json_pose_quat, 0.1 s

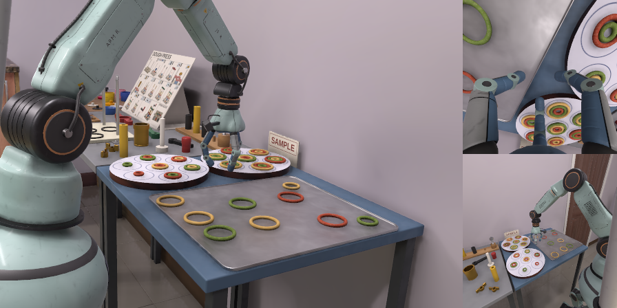R 464 101 67, -1 1 -100, 21 98 0, 56, tips 0 -36 146, 31 18 146, -32 18 146. Base. Camera -294 -832 419, 62 74 -26, 78 -63 5
{"arm": {"position": [0.464, 0.101, 0.067], "rotation": [0.006, -0.107, -0.994, -0.003], "gripper": 0.056, "thumb": [0.000, -0.036, 0.146], "index": [0.031, 0.018, 0.146], "middle": [-0.032, 0.018, 0.146]}, "base": [0.000, 0.000, 0.000]}

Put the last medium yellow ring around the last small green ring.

{"arm": {"position": [0.509, 0.066, 0.067], "rotation": [0.004, -0.108, -0.994, -0.001], "thumb": [0.000, -0.035, 0.146], "index": [0.030, 0.017, 0.146], "middle": [-0.031, 0.018, 0.146]}}
